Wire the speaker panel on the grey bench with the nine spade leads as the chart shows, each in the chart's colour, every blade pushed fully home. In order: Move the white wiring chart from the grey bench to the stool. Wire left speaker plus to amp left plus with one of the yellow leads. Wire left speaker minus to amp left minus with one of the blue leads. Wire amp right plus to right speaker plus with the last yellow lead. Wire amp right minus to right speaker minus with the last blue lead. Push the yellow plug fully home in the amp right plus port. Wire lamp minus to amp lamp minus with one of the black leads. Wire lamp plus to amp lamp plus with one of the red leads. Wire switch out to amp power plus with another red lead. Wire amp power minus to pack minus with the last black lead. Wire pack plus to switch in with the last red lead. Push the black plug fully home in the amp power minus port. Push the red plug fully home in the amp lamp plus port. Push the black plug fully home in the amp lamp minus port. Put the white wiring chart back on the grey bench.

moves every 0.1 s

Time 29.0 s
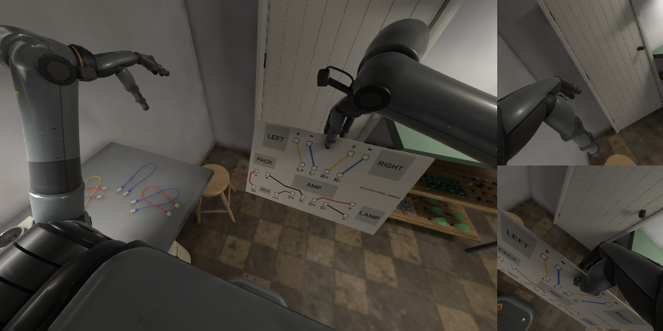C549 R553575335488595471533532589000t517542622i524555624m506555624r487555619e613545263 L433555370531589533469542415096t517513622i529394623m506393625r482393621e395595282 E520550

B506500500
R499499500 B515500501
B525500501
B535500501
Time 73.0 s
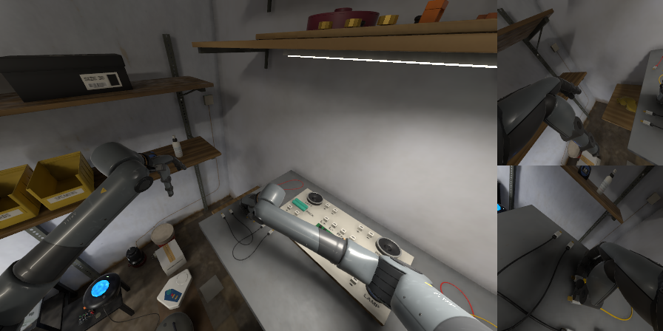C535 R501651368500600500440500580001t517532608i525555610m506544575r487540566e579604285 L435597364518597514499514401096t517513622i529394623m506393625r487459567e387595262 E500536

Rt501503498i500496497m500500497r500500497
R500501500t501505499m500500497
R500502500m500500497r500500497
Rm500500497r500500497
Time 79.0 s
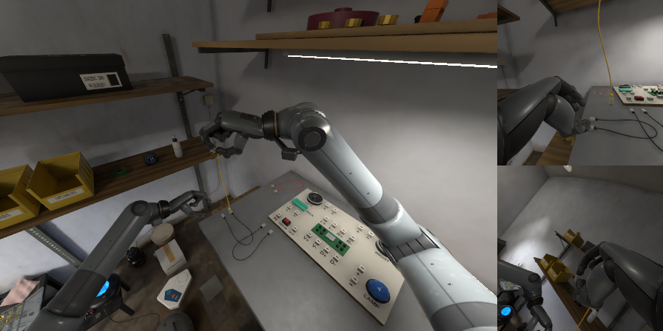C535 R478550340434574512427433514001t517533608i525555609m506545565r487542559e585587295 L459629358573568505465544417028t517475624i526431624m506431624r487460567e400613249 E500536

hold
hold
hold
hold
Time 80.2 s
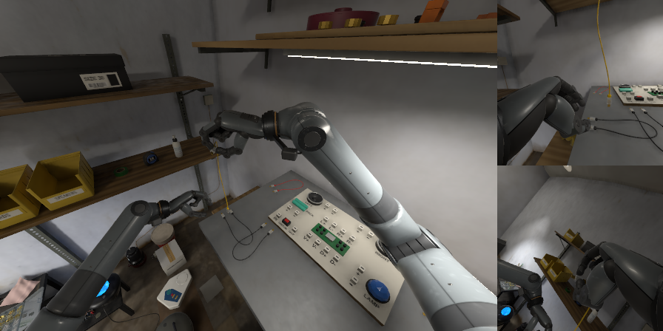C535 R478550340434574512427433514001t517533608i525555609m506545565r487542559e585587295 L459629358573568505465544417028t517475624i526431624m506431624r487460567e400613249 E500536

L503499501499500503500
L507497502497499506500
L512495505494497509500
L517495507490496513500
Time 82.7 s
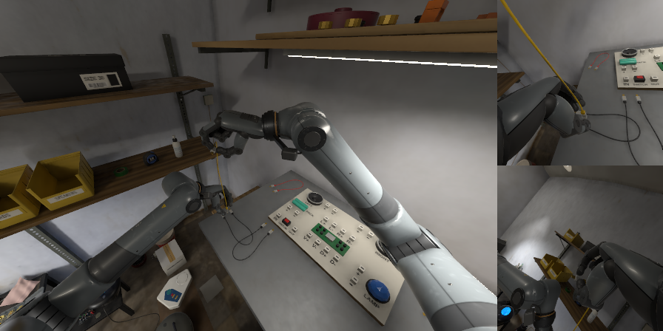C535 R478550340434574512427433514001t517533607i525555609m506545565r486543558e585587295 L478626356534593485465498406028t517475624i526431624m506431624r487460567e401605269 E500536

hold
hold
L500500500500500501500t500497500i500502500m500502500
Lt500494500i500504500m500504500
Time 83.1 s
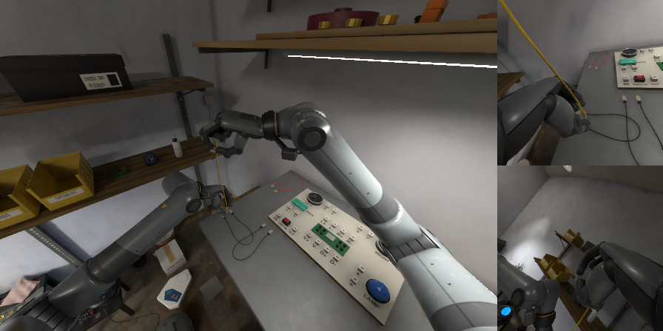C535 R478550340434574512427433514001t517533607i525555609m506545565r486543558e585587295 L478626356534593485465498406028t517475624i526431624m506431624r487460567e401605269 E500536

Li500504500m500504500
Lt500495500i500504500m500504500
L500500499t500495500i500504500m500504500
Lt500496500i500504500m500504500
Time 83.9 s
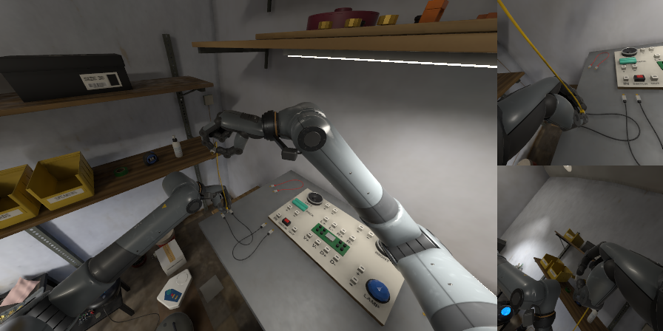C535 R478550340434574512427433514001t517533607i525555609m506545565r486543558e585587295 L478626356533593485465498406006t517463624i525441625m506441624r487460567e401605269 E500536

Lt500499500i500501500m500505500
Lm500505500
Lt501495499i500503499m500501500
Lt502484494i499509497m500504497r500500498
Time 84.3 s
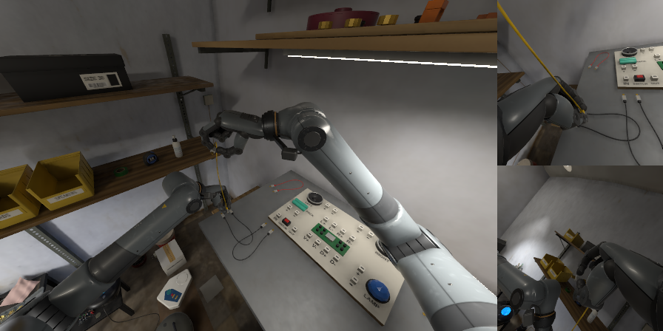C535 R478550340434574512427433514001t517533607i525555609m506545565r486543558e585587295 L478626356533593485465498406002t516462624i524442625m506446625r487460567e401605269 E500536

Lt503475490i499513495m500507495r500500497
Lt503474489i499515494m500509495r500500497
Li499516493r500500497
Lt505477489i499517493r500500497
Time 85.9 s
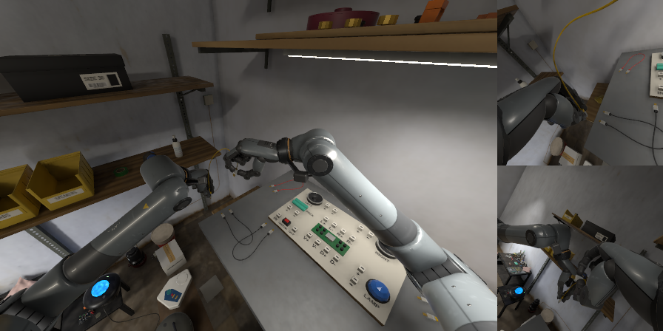C535 R491572342444582509424444532001t517533607i525555609m506545565r486543558e595593283 L463604356520598505495507400000t516457623i524442626m506450622r487458557e395600270 E500536

R515533505494505495500 L482465499505487508500t505472487i498519493r500499499
R509533505494506495500 L487465499505486507500
R502534505494506495500 L493465499505486507500
R494534505494506495500 L499465499505486507500i498520492m500509495
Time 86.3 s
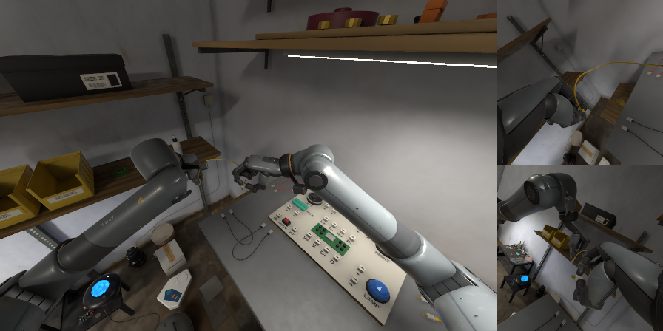C535 R495585344449586506423452541001t517533607i525555609m506545565r486543558e598596279 L457591356509598515513514402000t515457623i524442626m506450622r486457556e395594277 E500536

R488533505494505495500 L504466499505486507500
R486532505494505495500 L507466500505486507500
R485532505494506495500 L508466500505487507500e514472531
R484533505494506495500 L510465499505488507500e497439528
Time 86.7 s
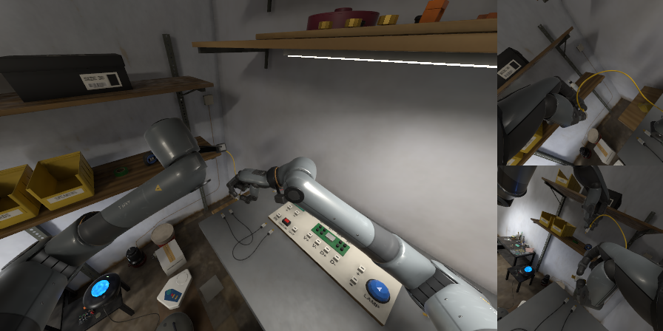C535 R490602347457590501424463553001t517533607i525555609m506545565r486543558e593599280 L459574356493597525533525409000t515457623i524442626m506450622r486457556e401585289 E500536

R485531504495506495500 L509467499505488507500e483410519
R486527503496505496500t501504499 L505470499504489506500e488408510
R489522502497504496500 L503475499503490504500e498425503
R493517502497503497500 L503483499502493503500e503448500
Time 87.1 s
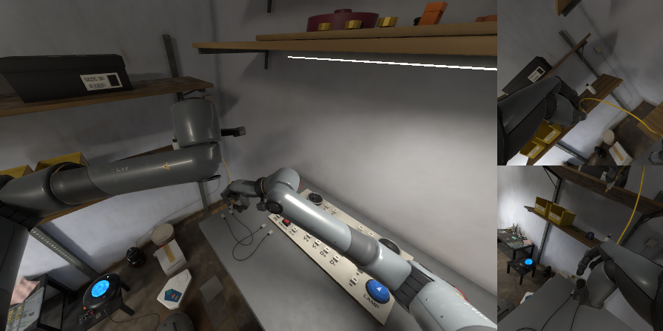C535 R484614348463593497426472561001t517533607i525555609m506545565r486543558e587602282 L461562356479593529545535418000t515456623i524442626m506450622r486457556e397550295 E500536

R495511501 L502489500501496502500e504469499
Le500486498
R499501500 L500498500
hold
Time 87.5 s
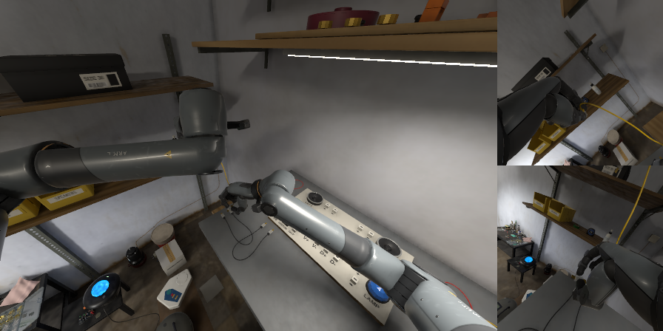C535 R483617349464593496426474562001t517533608i525555609m506545565r486543558e586603282 L461558356476593529547537420000t515456623i524442626m506450622r486457556e398541295 E500536

hold
hold
Ri500496499
Rt501499504i500504507m500498506
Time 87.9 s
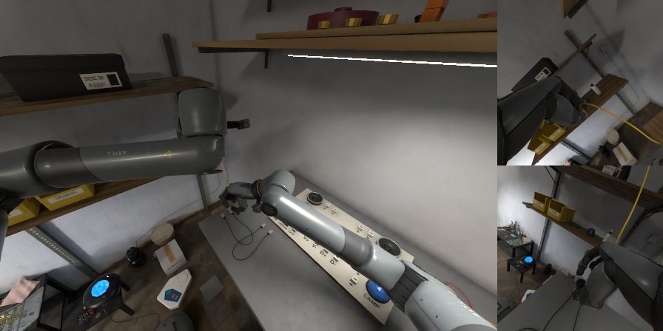C535 R483617349464593496426474562000t517533608i525555610m506545566r486543558e586603282 L461558356477593529547537420000t515456623i524442626m506450622r486457556e398541295 E500536

Rt500487513i502523516m500501527r500499502
Rt498468516i504543514m500528552r500499505
Rt500459510i504540506m500554551r500498507
Rt501471502i502524499m500558529r500498507
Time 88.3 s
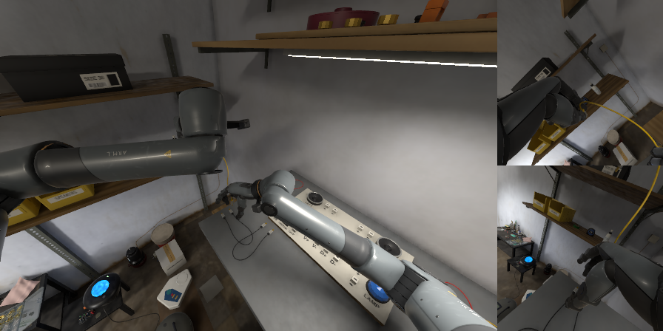C535 R483617349464593496426474562061t516504624i528594626m506568618r487541562e586603282 L461558356477593529547537420000t515456623i524442626m506450622r486457556e398541295 E500536

Rt501484497r500499504
Rt500494498i501505499m500517499r500500502
Ri500504499
hold
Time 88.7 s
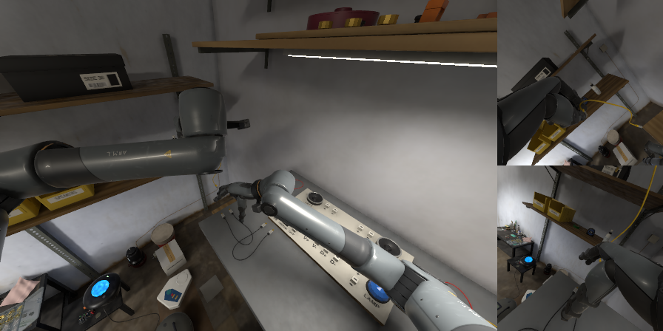C535 R483617349464593496426474562096t517488622i529605624m506606625r487540567e586603282 L461558356477593529547537420000t515456623i524442626m506450622r486457556e398541295 E500536

hold
hold
hold
hold
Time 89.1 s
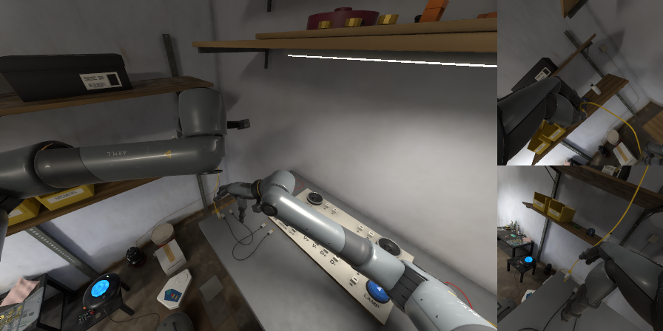C535 R483617349464593496426474562096t517487622i529606623m506607625r487540567e586603282 L461558356477593529547537420000t515456623i524442626m506450622r486457556e398541295 E500536

hold
R501501500500503501500
R503503499500507503500
R505505498500512506500
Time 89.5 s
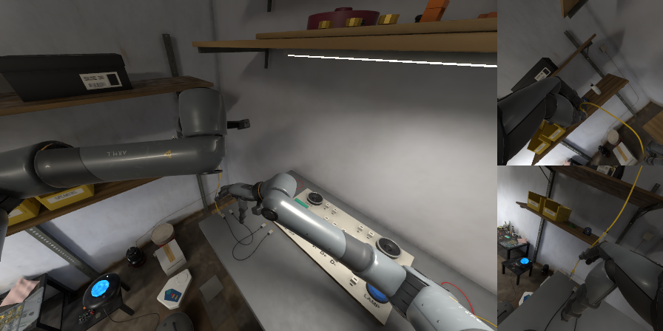C535 R484618348461592499432472567096t517487622i529606623m506607625r487540567e586605280 L461558356477593529547537420000t515456623i524442626m506450622r486457556e398541295 E500536

R507507497501517509500
R509510496502521511500
R510511496502524512500
R510512496501525512500
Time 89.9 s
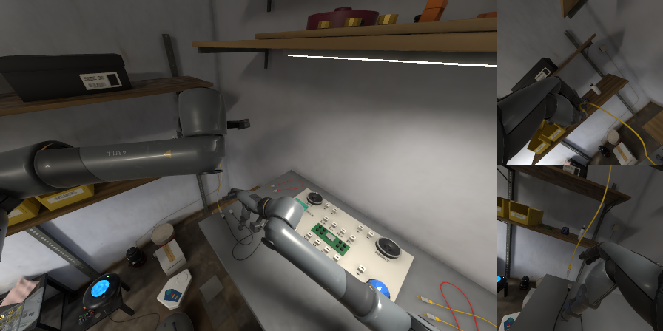C535 R487621348449584515462461584096t517487622i529606623m506607625r487540567e583617263 L461558356477593529547537420000t515456623i524442626m506450622r486457556e398541295 E500536

R509512496501525512500
R509512497502526513500
R510513497502526513500e451518439
R508512496501523511500e460508451 L500500499501500500500
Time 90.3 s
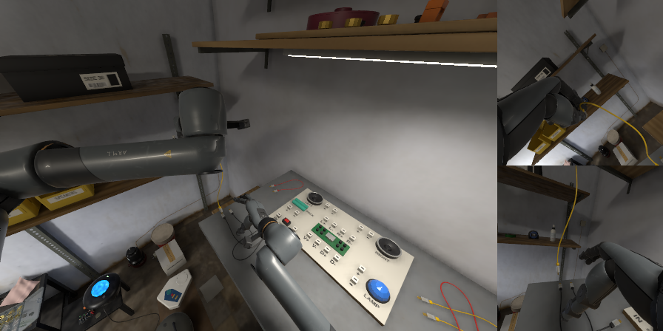C535 R492626347444574537502456590096t517487622i529606623m506607625r487540567e566628237 L461558356477593529547537420000t515456623i524442626m506450622r486457556e398541295 E500536

R506510497501519509500e468502464
R504508498501514506500e476500476
R503506499501509504500e484500484
Re491500492
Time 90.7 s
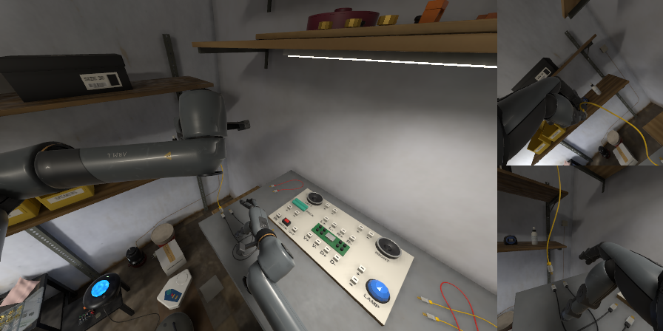C535 R493629346446569548521456587096t517487622i529606623m506607625r487540567e555629226 L461559355477593530547537420000t515456623i524442626m506450622r486457556e398541295 E500536

R500500500500502501500
hold
R500500500500500500500
hold
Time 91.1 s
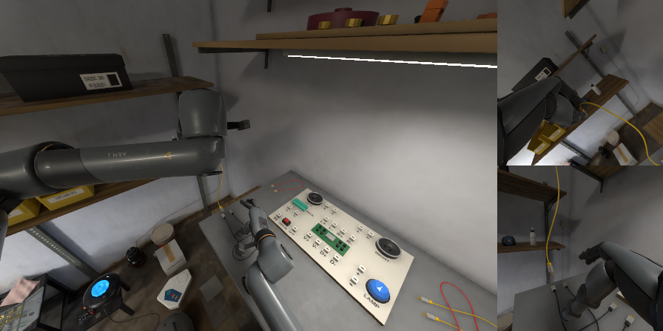C535 R493629346446568549523456587096t517487622i529606623m506607625r487540567e553629225 L461558355477593530547537420000t515456623i524442626m506450622r486457556e398541295 E500536

R500500500
hold
L500500500
hold
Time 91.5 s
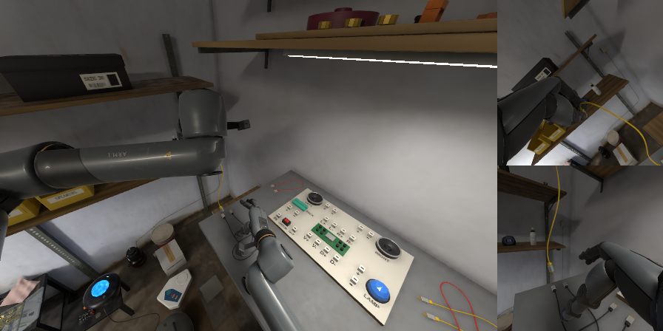C535 R493629346446568549523456587096t517487622i529606623m506607625r487540567e553629225 L461558355477593530547538420000t515456623i524442626m506450622r486457556e398541295 E500536

hold
hold
hold
hold
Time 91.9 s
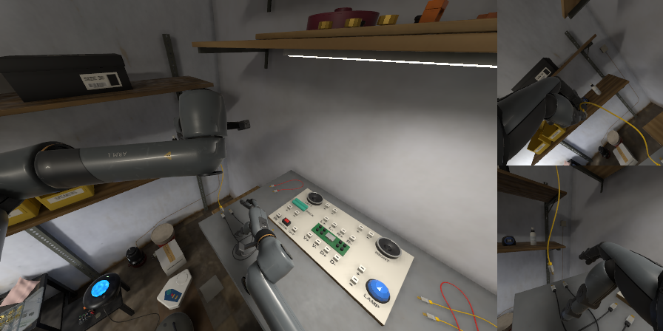C535 R493629346446568549523456587096t517487622i529606623m506607625r487540567e553629225 L461558355477593530547537420000t515456623i524442626m506450622r486457556e398541295 E500536

hold
hold
hold
hold
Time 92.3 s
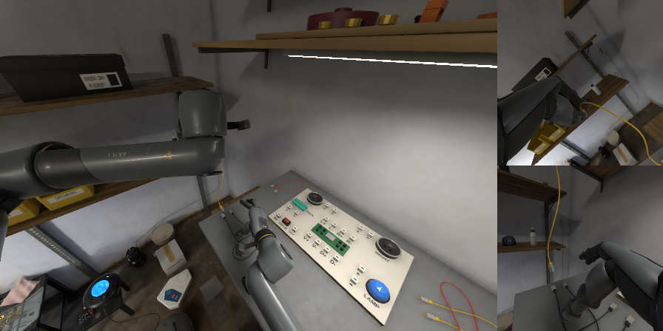C535 R493629346446568549523456587096t517487622i529606623m506607625r487540567e553629225 L461558355477593530547537420000t515456623i524442626m506450622r486457556e398541295 E500536

hold
hold
hold
hold
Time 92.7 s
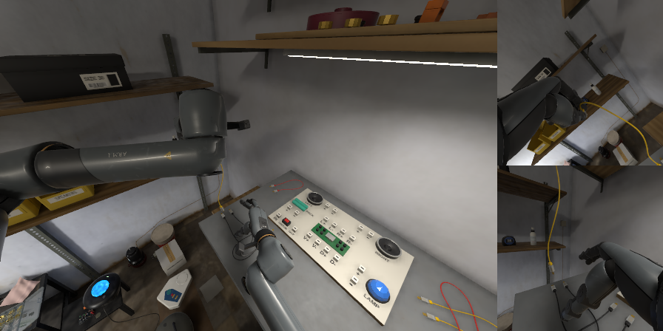C535 R493629346446568549523456587096t517487622i529606623m506607625r487540567e553629225 L461558355477593530547537420000t515456623i524442626m506450622r486457556e398541295 E500536

hold
hold
hold
hold
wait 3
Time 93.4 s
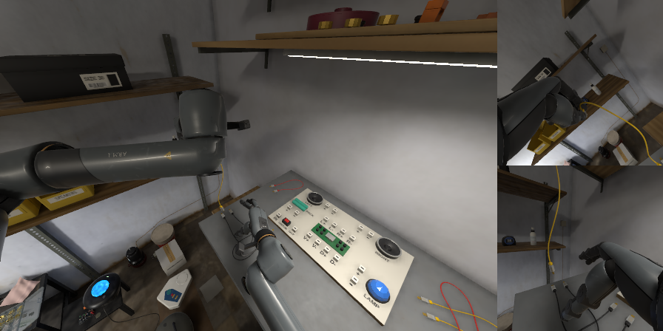C535 R493629346446568549523456587096t517487622i529606623m506607625r487540567e553629225 L461558355477593530547537420000t515456623i524442626m506450622r486457556e398541295 E500536

hold
hold
hold
hold
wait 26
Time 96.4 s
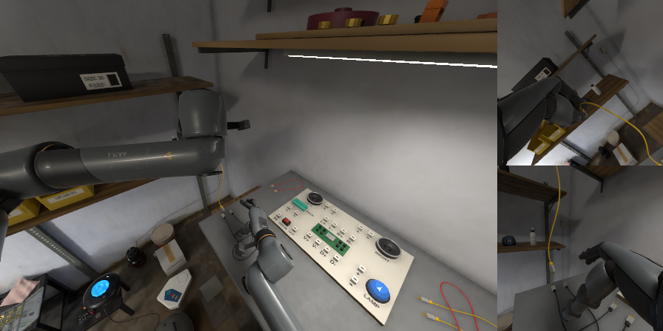C535 R493629346446568549523456587096t517487622i529606623m506607625r487540567e553629225 L461558355477593530547537420000t515456623i524442626m506450622r486457556e398541295 E500536

hold
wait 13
Re511500505
Re526500514
Re536499522
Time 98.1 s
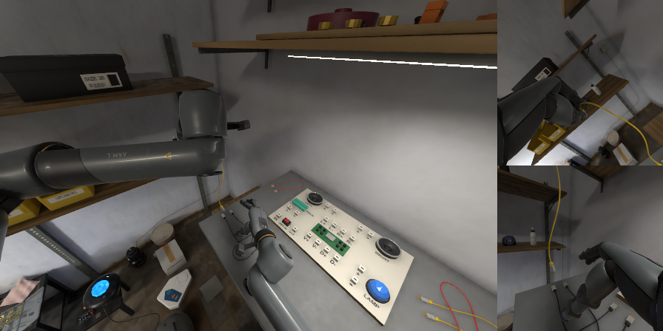C535 R493629346446568549523456587096t517487622i529606623m506607625r487540567e559629228 L461559356477593530547537420000t515456623i524442626m506450622r486457556e398541295 E500536

R500500500e540496526
Re539493528
R500501500e538489530
Re537486532
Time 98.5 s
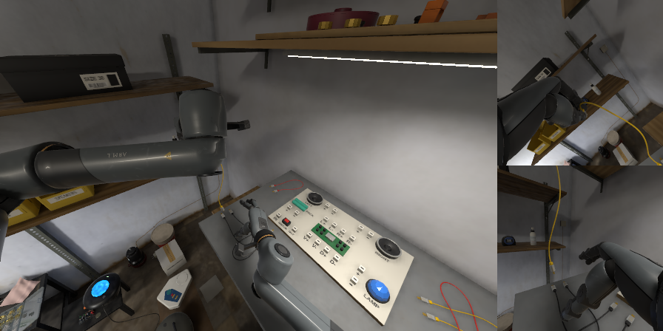C535 R493629346446568549523456587096t517487622i529606623m506607625r487540567e575626240 L461559355477593530547538420000t515456623i524442626m506450622r486457556e398541295 E500536

R500500499e535483534
R500500499e532480535
Re529476536
Re525474536
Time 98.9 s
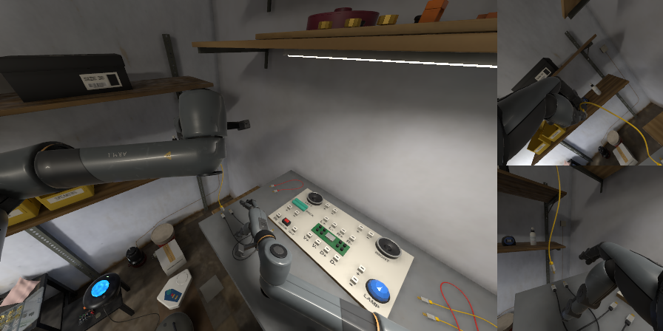C535 R493629346446568549523456587096t517487622i529606623m506607625r487540567e588617254 L461558355477593530547538420000t515456623i524442626m506450622r486457556e398541295 E500536

R500500500e521472535
Re518470535
Re514469534
R500501500e511468533
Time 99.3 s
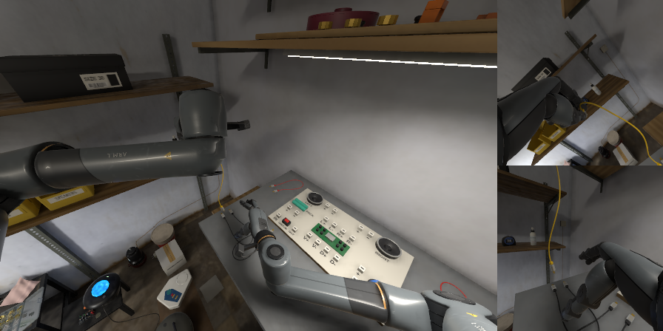C535 R493629346446568549523456587096t517487622i529606623m506607625r487540567e596605269 L461559355477593530547538420000t515456623i524442626m506450622r486457556e398541295 E500536

Re508467532
Re505466531
Re501467529
R500500500e499465528
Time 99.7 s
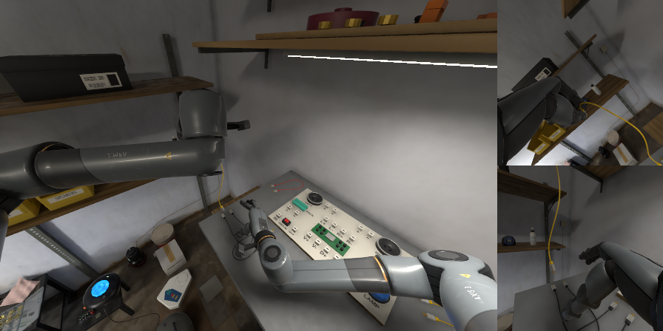C535 R493629346446568549523456587096t517487622i529606623m506607625r487540567e598591282 L461559355476593530547538420000t515456623i524442626m506450622r486457556e398541295 E500536

R500500499e496465527
Rt500507502i500499501m500498500e493466525
R500499501498501499500t500514502i499493501m500493500e492476518
R498498503495504498500t500517501i499488501m500488500e492489511
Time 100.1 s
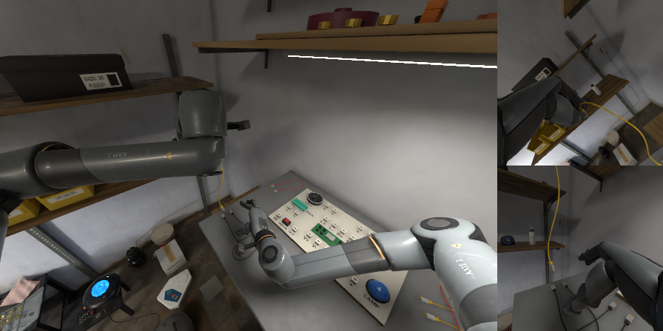C535 R493629347447569549524457587088t517497624i528600625m506602625r487540567e596578292 L461559355476593530547538420000t515456623i524442626m506450622r486457556e398541295 E500536

R495498504492508496500t500513500i499490500m500488500
R493496506489511494500t500510500i499493499m500488500
R490495507485514493500t500512500i499492499m500488500
R489494510483517492500t500515500i499489500m500488500e467499519
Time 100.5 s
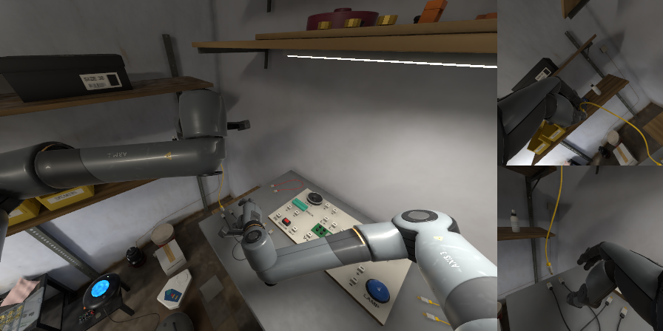C535 R490628349461581543538472588058t517513624i527588625m506586625r487540567e588578297 L461559355476593530547538420000t515456623i524442626m506450622r486457556e398541295 E500536

R489494510482518491500t500514500i499489500m500488500e462498519
R489493510482519491500i499488500m500488500e459499517
R488494510483517492500t500501500i499488500m500489500e459497515
R486496509485515493500t500501500i499495500m500495500e460494513
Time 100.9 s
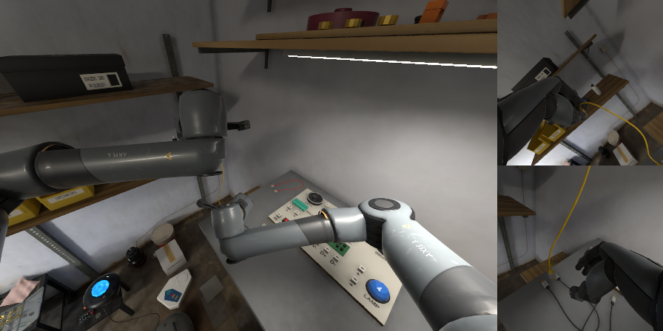C535 R486626353480594528557488581034t517522624i526573625m506572625r487540567e572577305 L461559355476593530547538420000t515456623i524442626m506450622r486457556e398541295 E500536

R483498508489511495500t500498500i500498500e463494510
R481500506493507497500t501504499i500498499m500498499r500500499e467497506
R482501505496504498500t500501500i500498500m500498500r500499500
R483502504t500501500m500499500r500499500
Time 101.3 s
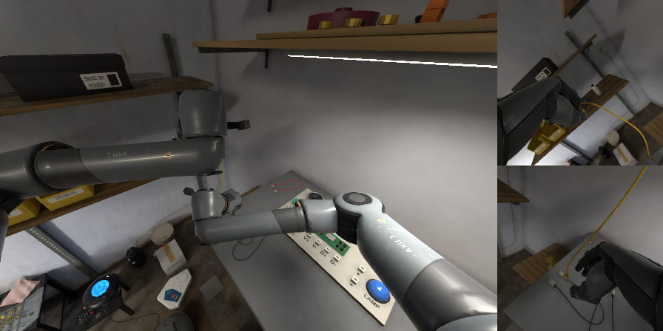C535 R479626356487597519565494576030t517524623i526571625m506570624r487540566e558575308 L461558355477593530547538420000t515456623i524442626m506450622r486457556e398541295 E500536

R487502502t500504499i500497499m500498499r500500498
R491502501t500501500i500499500m500499500r500501500
R495501501i500499500
Rt500498501
